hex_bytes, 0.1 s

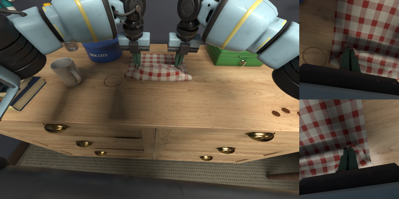R 125 282 417, 0 99 10, 100 1 -7, 3. L -54 283 428, 1 99 11, 100 0 -5, 2. Base. Head 4 53. Camera 1199, 0 79 61, 100 0 0

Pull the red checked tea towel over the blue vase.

8017FB816800800800F40809805817800800800F38800800800800800
